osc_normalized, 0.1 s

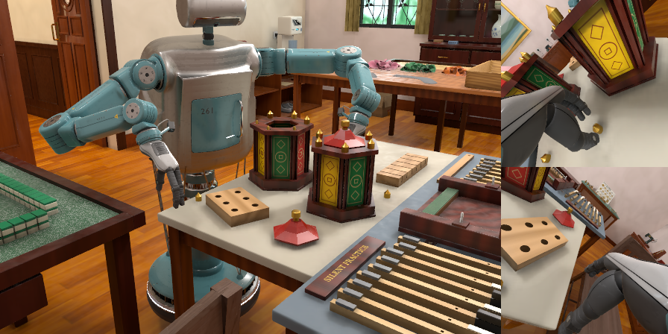R 474 -346 69, -1 0 -100, 100 0 -1, 96, tips 15 -12 123, 21 106 124, 4 106 125. L 554 198 45, 0 0 -100, -26 97 0, 35, tips 15 -22 124, 24 -72 125, 6 -72 125. Base. Camera 1496 -814 544, -77 54 -34, 58 81 -1

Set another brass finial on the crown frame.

[0.000, 0.000, 0.000, 0.000, 0.000, 0.000, -1.00, 0.000, 0.000, 0.000, 0.000, 0.000, 0.000, 0.000, 0.000, 0.000, -0.001, 0.000, -0.037, 0.000, 0.000, 0.000, 0.41, 0.000, -0.013, 0.000, 0.000, 0.013, 0.000, 0.000, 0.019, 0.000, 0.000, 0.000, 0.000]
